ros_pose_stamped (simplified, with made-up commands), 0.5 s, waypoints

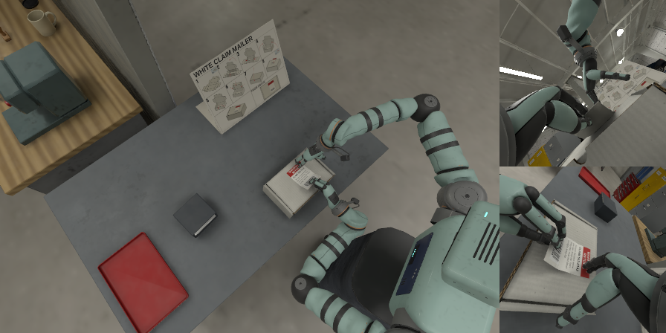R 530 -195 900, -15 -16 -97, 68 70 -22, 81, tips 13 -11 103, 18 89 104, 3 89 105. L 483 -123 903, 84 -19 -51, -50 12 -86, 0, tips 12 -36 104, 17 -45 105, 2 -46 105. Base. Camera 519 275 1887, 19 -31 -93, -84 -54 0
right_pose: {position: {x: 0.5296, y: -0.1952, z: 0.9001}, orientation: {x: -0.371, y: -0.922, z: 0.105, w: 0.041}}
right_gripper: {position: 0.0806}
right_thumb: {thumb_x: 0.0125, thumb_y: -0.0107, thumb_z: 0.1031}
right_index: {index_x: 0.0178, index_y: 0.0891, index_z: 0.1042}
right_middle: {middle_x: 0.0029, middle_y: 0.0895, middle_z: 0.1046}
left_pose: {position: {x: 0.4832, y: -0.1230, z: 0.9031}, orientation: {x: -0.541, y: 0.681, z: -0.386, w: 0.307}}
left_gripper: {position: 0.0000}
left_thumb: {thumb_x: 0.0122, thumb_y: -0.0360, thumb_z: 0.1037}
left_index: {index_x: 0.0175, index_y: -0.0453, index_z: 0.1052}
left_middle: {middle_x: 0.0020, middle_y: -0.0458, middle_z: 0.1048}
base: {forward: 0.0000, left: 0.0000, turn_left: 0.000}

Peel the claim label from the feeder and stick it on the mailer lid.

right_pose: {position: {x: 0.5291, y: -0.1958, z: 0.8957}, orientation: {x: -0.370, y: -0.921, z: 0.111, w: 0.046}}
right_thumb: {thumb_x: 0.0127, thumb_y: -0.0105, thumb_z: 0.1033}
right_index: {index_x: 0.0181, index_y: 0.0894, index_z: 0.1038}
right_middle: {middle_x: 0.0039, middle_y: 0.0900, middle_z: 0.1056}
left_pose: {position: {x: 0.4842, y: -0.1231, z: 0.9032}, orientation: {x: -0.541, y: 0.682, z: -0.385, w: 0.307}}
left_gripper: {position: 0.0220}
left_thumb: {thumb_x: 0.0127, thumb_y: -0.0200, thumb_z: 0.1036}
left_index: {index_x: 0.0175, index_y: -0.0565, index_z: 0.1052}
left_middle: {middle_x: 0.0030, middle_y: -0.0561, middle_z: 0.1047}
base: {forward: 0.0000, left: -0.0001, turn_left: 0.000}
